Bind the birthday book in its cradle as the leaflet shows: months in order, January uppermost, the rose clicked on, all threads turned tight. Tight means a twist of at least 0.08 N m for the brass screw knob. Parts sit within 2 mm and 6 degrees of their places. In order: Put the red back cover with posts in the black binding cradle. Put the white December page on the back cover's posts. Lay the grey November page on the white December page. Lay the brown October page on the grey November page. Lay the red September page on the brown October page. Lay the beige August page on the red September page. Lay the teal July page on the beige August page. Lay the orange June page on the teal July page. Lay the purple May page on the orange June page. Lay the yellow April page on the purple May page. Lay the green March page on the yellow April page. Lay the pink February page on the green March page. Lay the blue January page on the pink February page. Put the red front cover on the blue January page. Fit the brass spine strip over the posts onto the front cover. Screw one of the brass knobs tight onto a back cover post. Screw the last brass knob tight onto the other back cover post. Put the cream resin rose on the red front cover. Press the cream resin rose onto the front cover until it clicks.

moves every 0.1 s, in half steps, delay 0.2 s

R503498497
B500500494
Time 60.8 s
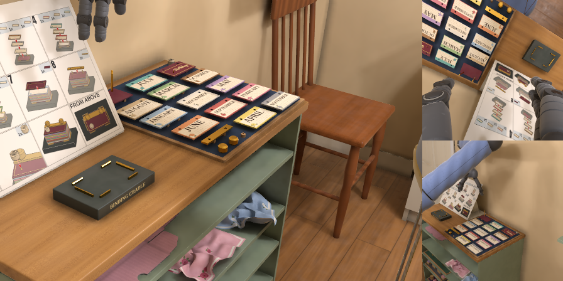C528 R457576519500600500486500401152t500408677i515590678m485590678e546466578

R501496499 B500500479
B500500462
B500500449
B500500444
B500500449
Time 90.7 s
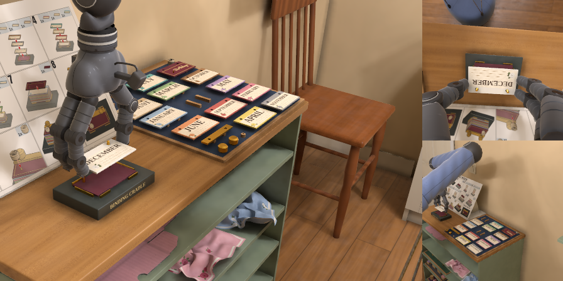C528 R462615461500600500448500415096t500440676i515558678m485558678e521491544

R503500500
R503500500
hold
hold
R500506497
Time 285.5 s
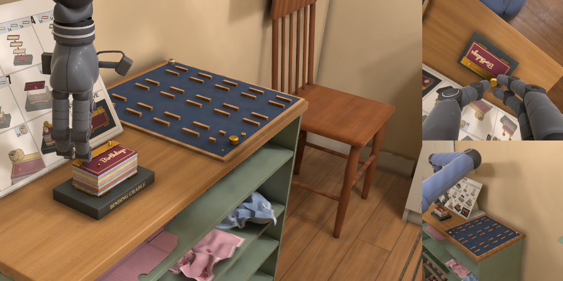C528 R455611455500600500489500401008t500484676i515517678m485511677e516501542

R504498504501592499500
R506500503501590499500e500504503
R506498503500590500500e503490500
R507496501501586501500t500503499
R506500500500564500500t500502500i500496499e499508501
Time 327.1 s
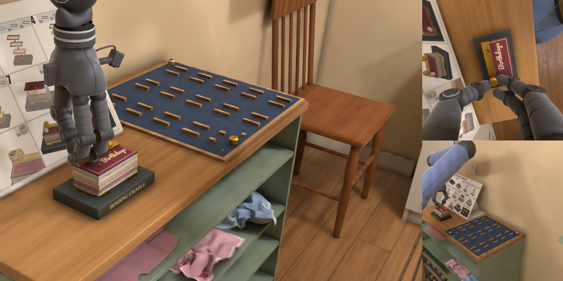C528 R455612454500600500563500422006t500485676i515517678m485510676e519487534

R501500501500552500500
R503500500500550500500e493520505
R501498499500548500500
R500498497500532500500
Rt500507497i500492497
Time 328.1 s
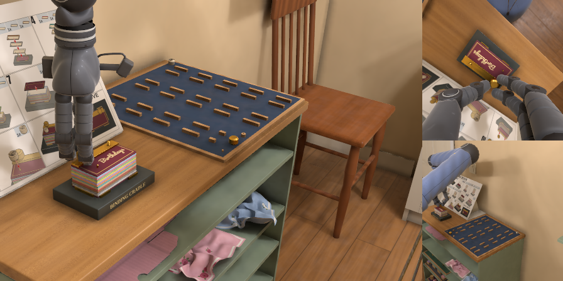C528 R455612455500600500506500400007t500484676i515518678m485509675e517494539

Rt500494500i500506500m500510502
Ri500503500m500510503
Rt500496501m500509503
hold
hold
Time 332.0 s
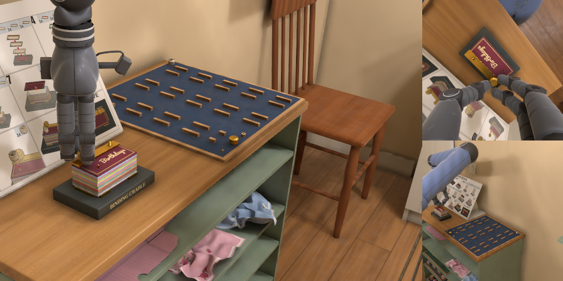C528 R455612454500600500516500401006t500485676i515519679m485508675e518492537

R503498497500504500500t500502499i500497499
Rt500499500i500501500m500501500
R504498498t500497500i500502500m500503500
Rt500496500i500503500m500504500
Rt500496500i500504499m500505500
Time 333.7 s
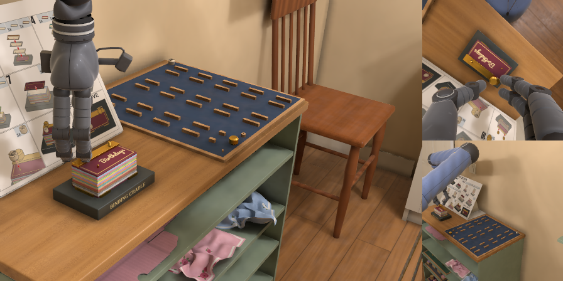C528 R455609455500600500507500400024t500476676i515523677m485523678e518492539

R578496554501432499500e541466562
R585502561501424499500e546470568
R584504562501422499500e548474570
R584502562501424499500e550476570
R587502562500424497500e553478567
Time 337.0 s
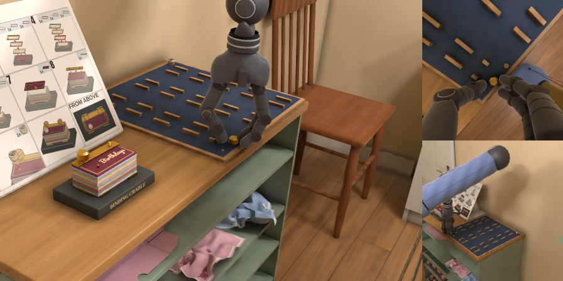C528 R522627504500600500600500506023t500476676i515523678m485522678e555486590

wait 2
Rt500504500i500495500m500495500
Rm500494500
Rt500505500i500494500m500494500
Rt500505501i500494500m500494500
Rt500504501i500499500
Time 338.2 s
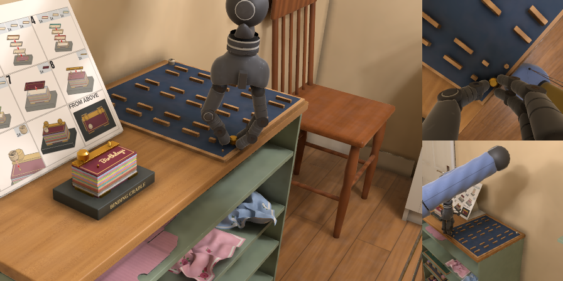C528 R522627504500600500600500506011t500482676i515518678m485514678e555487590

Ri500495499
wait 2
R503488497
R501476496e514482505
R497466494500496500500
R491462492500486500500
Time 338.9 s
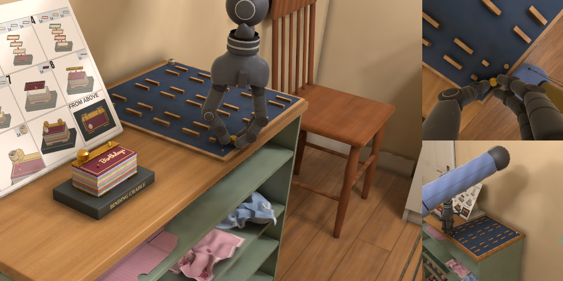C528 R522627504500600500600500506009t500483677i515517679m485511677e555486590

R481462485500466500500
R473464479500446500500e498476482
R465462474500434500500e493470472
R460458469500428500500e493470469
R457458467500424500500e490472467
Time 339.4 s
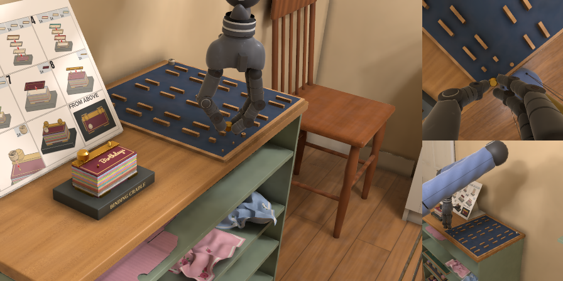C528 R518618501500600500596500529009t500483677i515517679m485511677e557479587

R456462468500424500500e487474464
R454468467500424500500e482478463
R453474466499424501500e481482461
R450478466500426503500
R449482464500426503500
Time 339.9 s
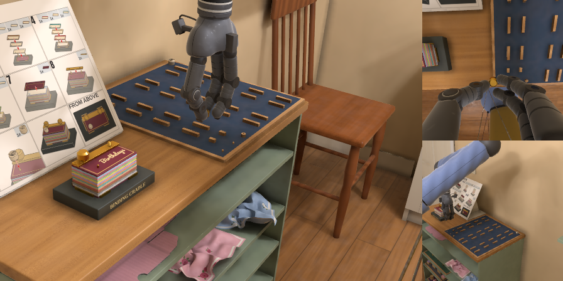C528 R506608493501600500555499584009t500483677i515517679m485511677e553471577

R450488463500424500500
R448490462500424500500e473486449
R451494464499430501500e476486449
R453494466500438503500e476492454
R450500466500462503500e469504456
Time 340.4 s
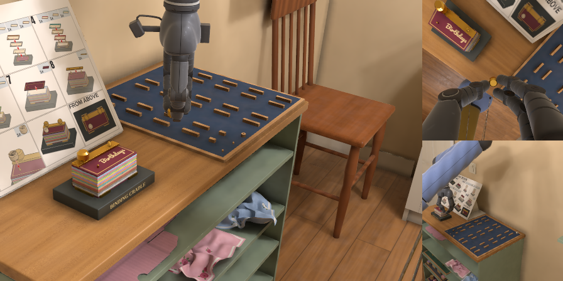C528 R492604484501600500487500599009t500483677i515517679m485511677e546466564

R446504462
R444508460
R448508462
R459506468
R472504477
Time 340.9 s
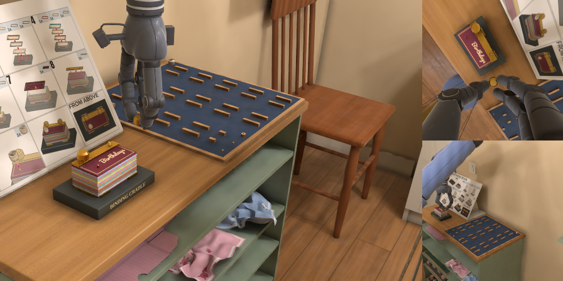C528 R477605475500600500459500591009t500483677i515517679m485511677e538467551

R485502487
R493500493
hold
R501498496
hold
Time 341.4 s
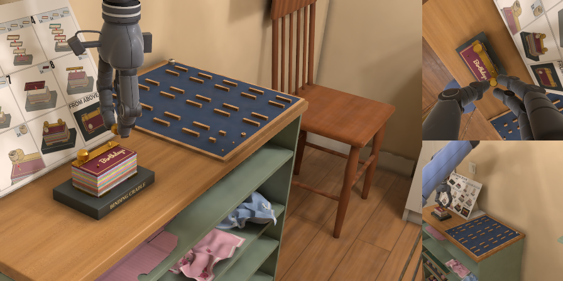C528 R470607470500600500459500591009t500483677i515517679m485511677e533469545

hold
hold
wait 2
R497500494
R491502492
R488504489
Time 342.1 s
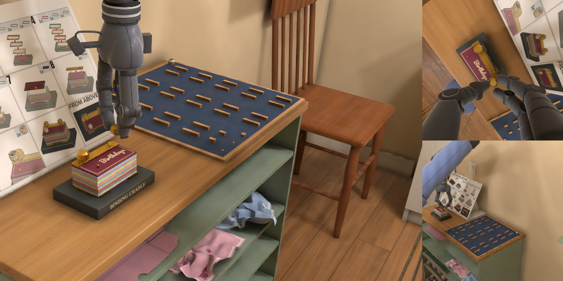C528 R470607470500600500459500591009t500483677i515517679m485511677e533469545

R488504489
R493504493
R498506496
R500506497
R500504497
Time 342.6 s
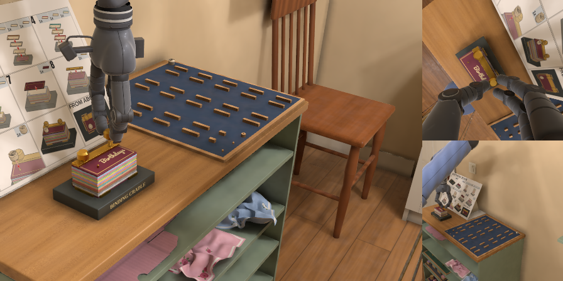C528 R467609469500600500459500591009t500483677i515517679m485511677e531471543

R500502497
R500502497
R503502497
hold
R503500497
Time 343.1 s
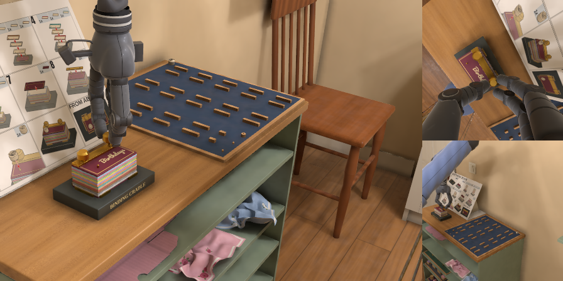C528 R467610468500600500459500591009t500483677i515517679m485511677e530472543

R503500500
R501500499
R500500497
hold
hold
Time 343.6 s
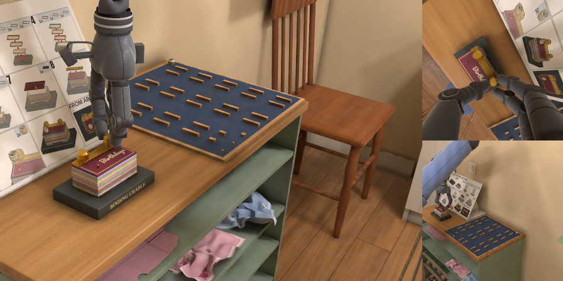C528 R467611468500600500459500591009t500483677i515517679m485511677e530472543

hold
R501498496500540500500t500505498i500493497m500498499
R501498493500582500500e488530513
R501498493500600500500t500506498i500492497
R500498492500600500500i500493498
R500498492501600499500
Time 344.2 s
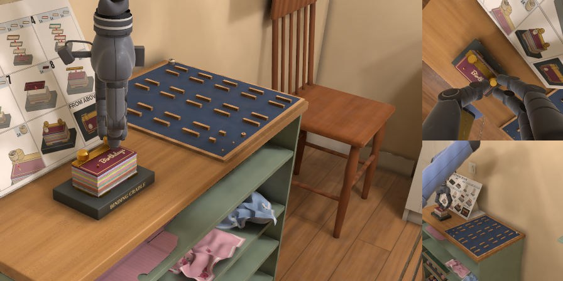C528 R467611468500600500487500599008t500483677i515517678m485510676e529475545

R498498493501600499500e485536511
R498498493500600500500
R497498494500600500500
R496498496500600500500e488536511
R496498496500600500500
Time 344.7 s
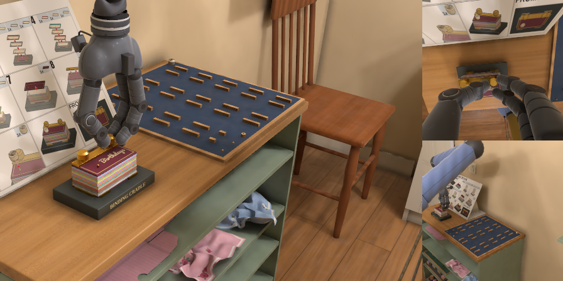C528 R466611466500600500572500570008t500483677i515517679m485510676e526484549

R494498497501600499500
R496500499501600499500e489534509
R496498499500600500500
R496498502500600500500
R496498502500600500500e492532509
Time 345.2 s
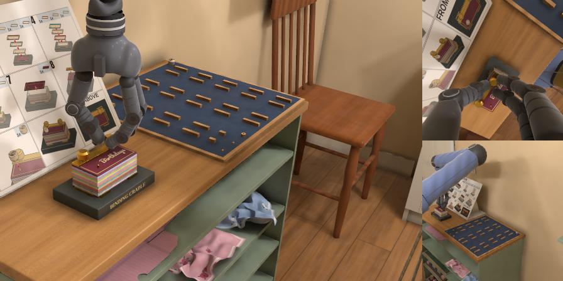C528 R465611466500600500599500484007t500484677i515517679m485510676e523493552

R497498503501600499500
R499498501501600499500
R499500504500600500500e495530512
R500498503501600501500
R502498504500600500500e497514503
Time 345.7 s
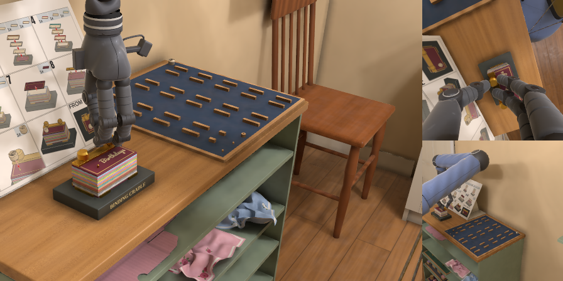C528 R463611467500600500546500411007t500484676i515517679m485510676e521502555

R502498504500594500500e504492501
R503498503500588500500
R504498501500588500500e497516506
R503500503500590500500e499514507
R504498501500590500500e504488501
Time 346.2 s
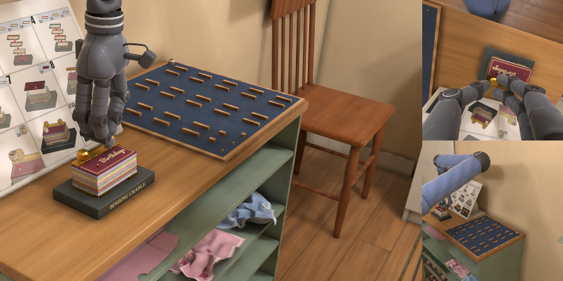C528 R464611469500600500460500408007t500484676i515517679m485510676e522503557

R506498500500592500500e503492500
R506498500500590500500t500503499i500494498
R506500500500562500500t500501499i500498499e499510504
R503498500500526500500t500499500i500501500m500501500e501490496
Rt500498500i500502500m500502500
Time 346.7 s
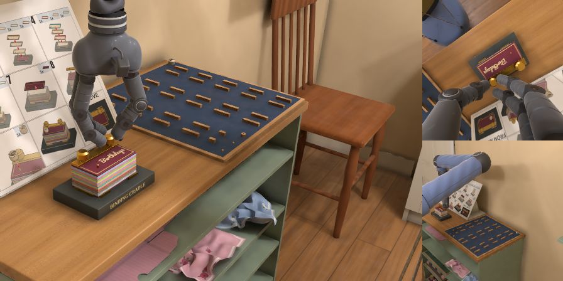C528 R465611470500600500405500469007t500484677i515517679m485510676e522504558

Rt500497500i500503500m500504500
R501498499t500496500i500504500m500505500
Rt500493500i500506499m500510501
Rt500495500i500504499m500509501
R501498496500496500500i500502499m500508501
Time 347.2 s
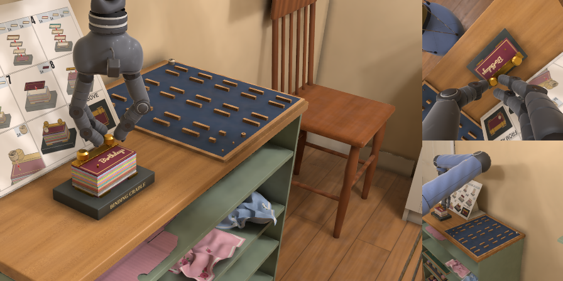C528 R465611470500600500402500480014t500480677i515521679m485513676e523502558

R498498496500464500500m500504501
R497496497500426500500i500499500e502480491
R496496496500406500500m500501501
R495496493500400500500
R498498493501400501500e502474483
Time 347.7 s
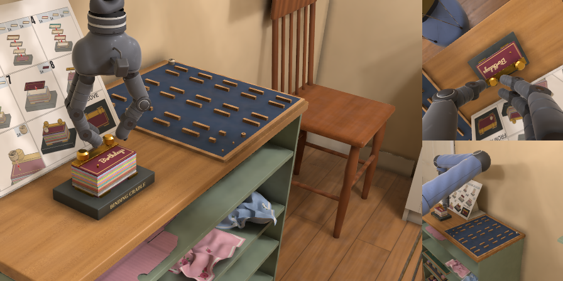C528 R464611470500600500411500454026t500475677i515524678m485523678e523500557

R498496493501400501500
R498496493500400500500e503470481
R498498490500400500500
R500498492500400500500
R502498491500400500500e506470481
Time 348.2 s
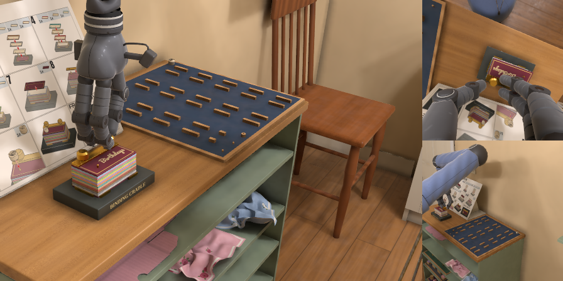C528 R463611469500600500483500401026t500475677i515523678m485523678e524492553

R502496491499400501500e507466480
R504496493499400501500e507468480
R505498491500400500500
R505498491501398501500
R507496493501398501500e509468478
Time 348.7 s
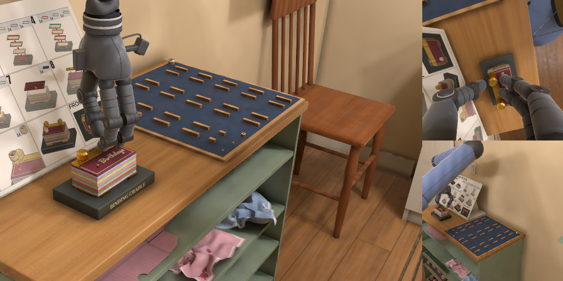C528 R463611467500600500569500428026t500475677i515523678m485523678e526483547

R507496495500396500500e512464478
R508496497500394500500e512464478
R507498498500394500500e512466478
R508498500500396500500
R508498500500396500500e513468477
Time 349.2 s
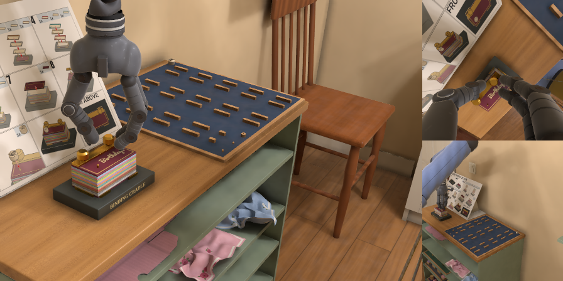C528 R465611466500600501599500516026t500475677i515523678m485523678e528473540

R507496501499396501500
R506496503500396500500e514466472
R504496504500396500500
R503498503500396500500e512468465
R503498503500394500500
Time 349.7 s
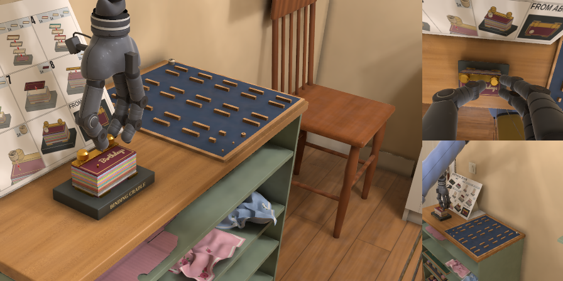C528 R467611467500600500542500591026t500475677i515523678m485523678e532463533

R502498504500402500500
R501498501500438500500
hold
hold
hold
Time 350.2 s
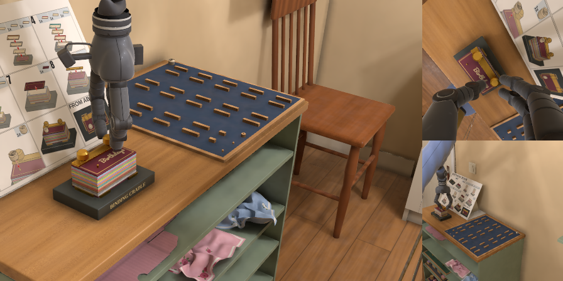C528 R467611468500600501460500592026t500475677i515523678m485523678e535456524

hold
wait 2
R500498500t500505500i500495500m500494500
R501498501e495514517
R501498501500502500500t500505500i500495500m500494500
Rt500505500i500495500m500494500
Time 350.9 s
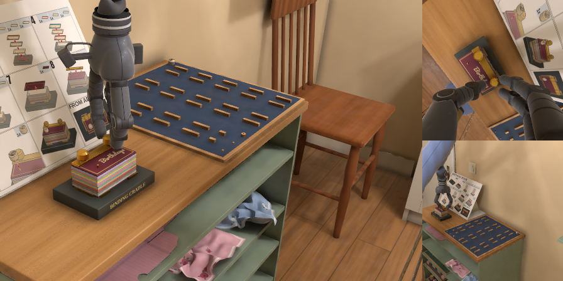C528 R467611468500600500459500591024t500476677i515523678m485522678e536456524

R501498496500502500500t500505500i500501500m500494500
R503498494500510500500t500505500
R501498496500544500500t500501499i500497499m500499499
R500498494500582500500t500502498i500492498m500498498
R498498493500602500500i500494498e482536532
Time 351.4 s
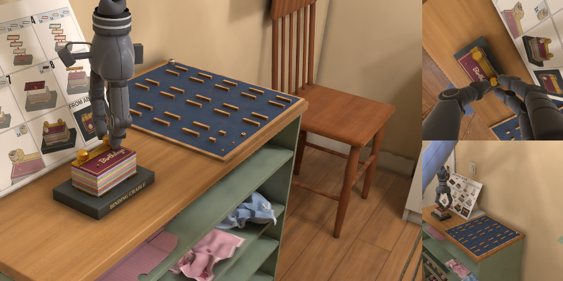C528 R467611468500600500463500593010t500484677i515520678m485513678e535457527

R500498492500604500500t500504498i500496499
R498498490500604500500t500505498i500496499m500499499
R497498492501606499500t500506498i500495499m500498500
R497500494501606499500i500494498e480540522
R496500496501606499500m500498500
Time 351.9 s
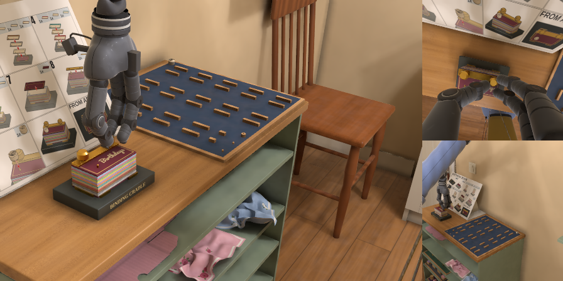C528 R466611467500600499547501588008t500484675i515518678m485511676e532466536

R494500497500606500500i500493498
R494500497500606500500e486542522
R494500500501604499500
R494500500501604499500
R496500502500604500500e487540521
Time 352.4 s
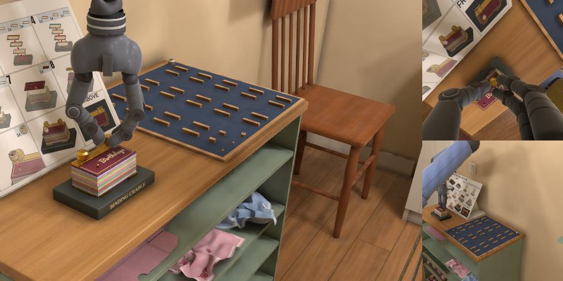C528 R465611466500600499600500510006t500485675i515518678m485509676e528476543

R497500503500602500500
R497500503501600499500
R499502504501600499500e488538516
R499500504501600499500
R500500506501600501500i500492497m500499500
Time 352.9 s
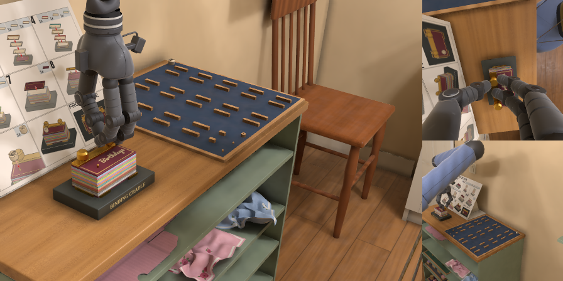C528 R463611467500600500566500425005t500486675i515518678m485509676e525486549

R500500506501600501500e492534515
R503500506500600500500
R503500503500600500500e494534516
R504502504500600500500
R504500504501600499500e495532514
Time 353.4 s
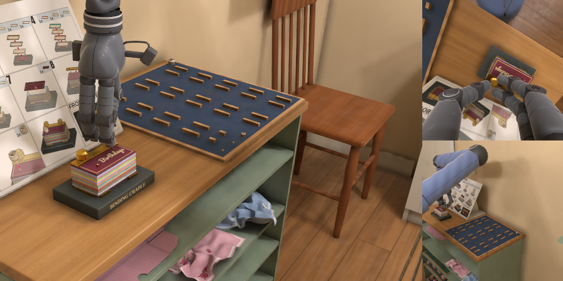C528 R463611469500600500479500402005t500486675i515518678m485508676e524495554

R506502503501600499500
R507500501500598500500e496526510
R506500500500584500500t500502500i500494498
R504502498500550500500t500501500i500499500e499504501
Rt500499500i500501500m500501500
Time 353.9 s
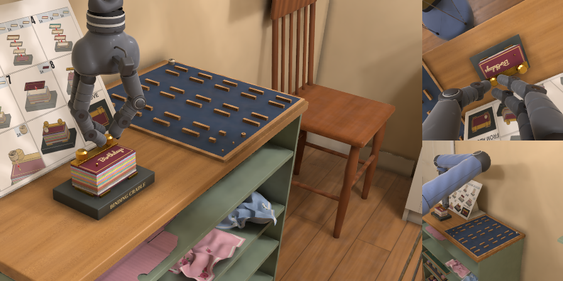C528 R464611470500600500409500458005t500486675i515518678m485508676e523502558

R501500499t500498500i500503500m500503500
Rt500496500i500504500m500504500
Rt500494500i500505500m500508501
R503498497500500500500t500492500m500511501
Rt500494501i500501500m500510502
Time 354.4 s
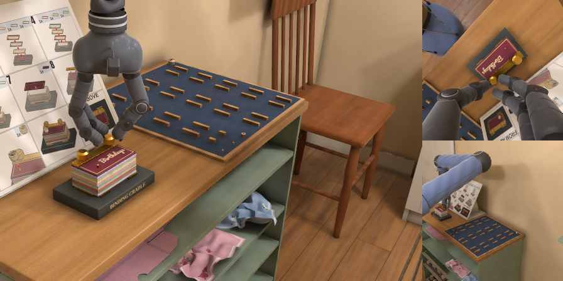C528 R465611471500600500402500480010t500483676i515521678m485510676e523502559

Rm500507501
R500498497501488501500e501492496
R500496494501452501500m500502500
R500494492500418500500
R497496492500402500500m500501500e500474482
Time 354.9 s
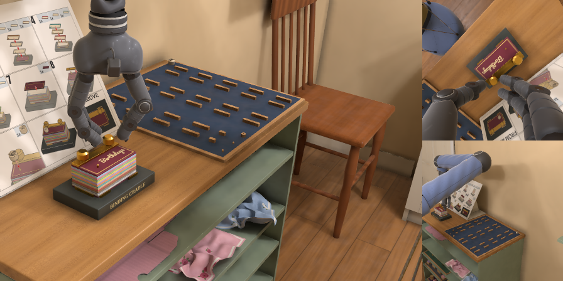C528 R465612471500600500403500477025t500475676i515524678m485522678e523501558

R495498493500400500500e502470480
R497496492500400500500e502474483
R498496493500400500500e502474483
R498498493501400501500
R500498492501400501500e503472479
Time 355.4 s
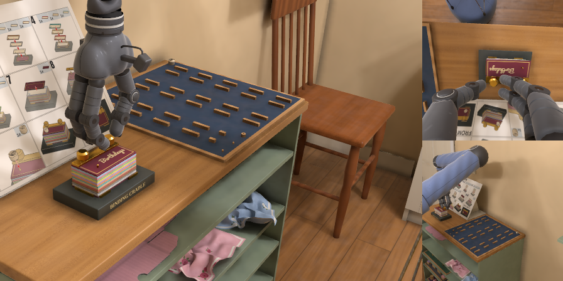C528 R464611469500600500454500411026t500475676i515524678m485523678e524494554

R501498490500400500500
R501496490499400501500e506470481
R504496493499400501500e507468480
R507498493500400500500e506470478
R505498491500400500500e504472477
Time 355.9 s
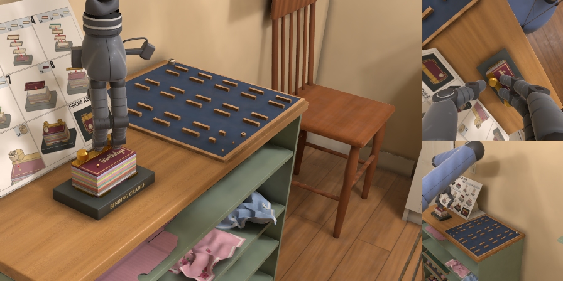C528 R463611467500600500544500410026t500475676i515524678m485523678e525485548

R504496493500398500500e507468477
R505496494500396500500e510468477
R507498495499396501500e510468477
R508498497499396501500
R508496500501396501500
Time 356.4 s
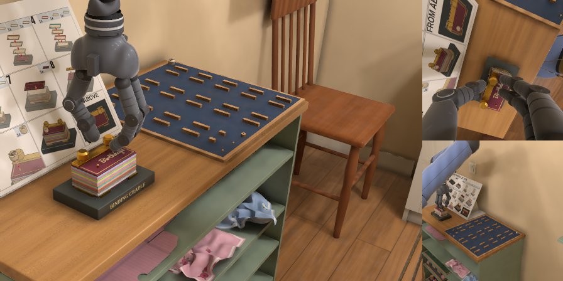C528 R464611466501600500599500483026t500475676i515524678m485523678e527476542

R508498500501396501500e511468473
R506498500500396500500
R507498501500396500500e514468472
R506496503500394500500t500505500i500494500m500495500
R506496503500394500500
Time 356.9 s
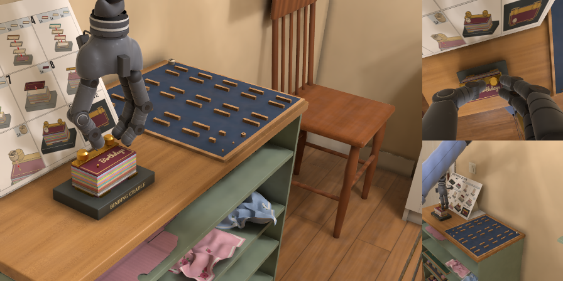C528 R466611466500600501570499572026t500475676i515524678m485523678e531466534

R504496504500394500500t500505500i500494499m500495500e514468467
R502498504499396501500t500505500i500498499m500495500
R501498501499412501500t500505500m500495500
R500498500500454500500t500505500m500495500
R500498497500504500500t500501499i500496499m500499499e489524525
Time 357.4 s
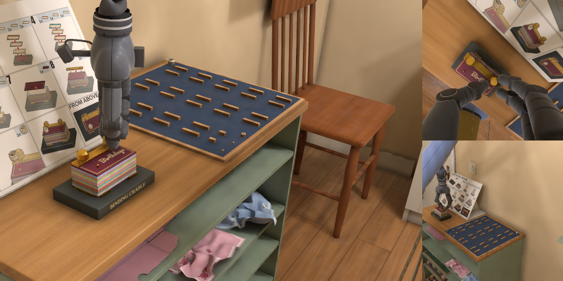C528 R467611468500600500479500598016t500481676i515520679m485518678e535456525

R500498494500556500500t500502498i500494498m500498498e479544551
R501498496499590499500t500504497i500492497m500497498
R501498493500602500500i500493498
R501498490501604499500t500505498e482538526
R498498490501604499500e481538524
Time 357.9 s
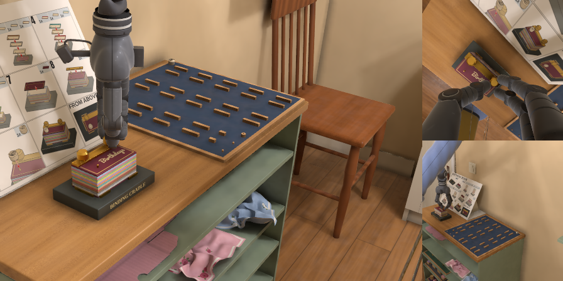C528 R467611468500600500495500600008t500485675i515518678m485513677e533461532

R497500492500604500500t500504499e482540526
R497500494500606500500i500493498m500499500e482542526
R497500494501606499500
R496500496501606499500t500504499
R496500496500604500500m500499500e484542521
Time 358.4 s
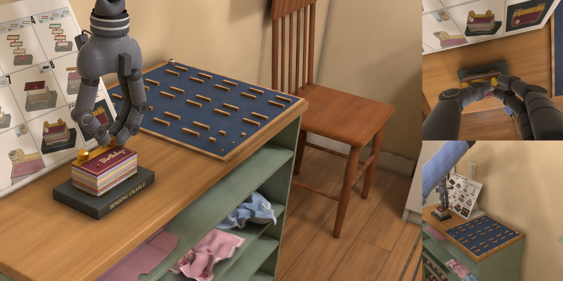C528 R466611466500600500580500560006t500486675i515518678m485511676e530471539

R496500496500604500500
R496500499500604500500i500493498
R497500500500604500500e485542519
R496500502501602499500
R497502500501598499500e492524509
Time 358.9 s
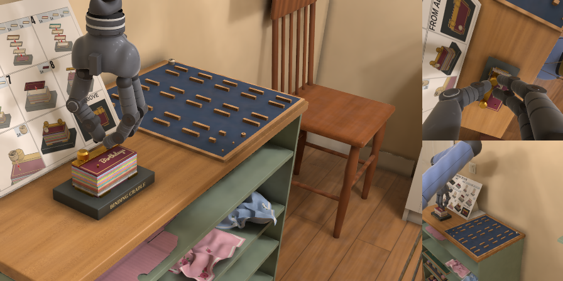C528 R464611466500600500595500468005t500486675i515518678m485510676e526481546

R499502501500592500500e496518507
R499500501500588500500
R500500503500594500500e493534520
R500502503500598500500
R503502503500600500500e492536517
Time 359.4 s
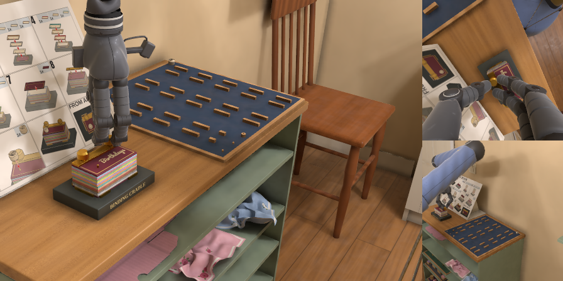C528 R463611468500600500534500406005t500486675i515517678m485510676e525488550

R503502503500600500500t500502500i500496499m500502501
R503500503500598500500e494534516
R504502501500600500500
R507502501500600500500e495532514
R506502500500598500500
